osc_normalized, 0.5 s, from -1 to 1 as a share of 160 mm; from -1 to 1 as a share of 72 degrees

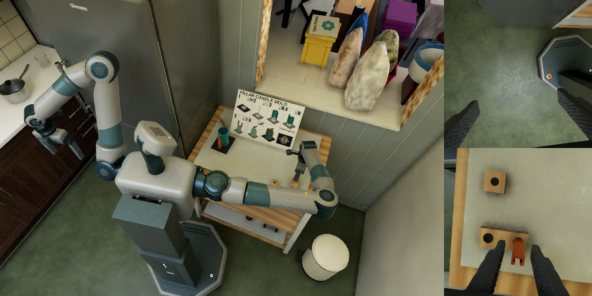R 414 -617 91, 0 0 -100, 98 -19 0, 42. L 98 477 423, 1 0 -100, 0 -100 0, 128. Base. Camera -444 -397 1445, 57 14 -81, 22 -98 -2

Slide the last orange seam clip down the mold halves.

[0.000, -0.002, -0.002, 0.000, 0.000, 0.000, 1.00, 0.000, 0.000, 0.000, 0.000, 0.000, 0.000, -1.00, 0.000, 0.000, 0.000]
